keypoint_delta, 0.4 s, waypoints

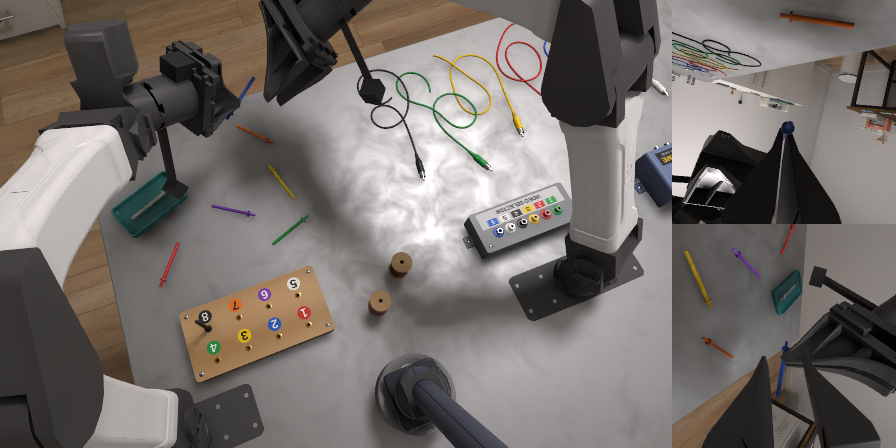R -75 516 386, -76 56 -34, -42 -81 -41, 30. L -143 546 394, 57 46 68, -78 5 62, 4. Camera 667, 1 93 36, 100 -1 0

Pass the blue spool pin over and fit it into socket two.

R509494549487485493484479514 L512491507506478507499477514
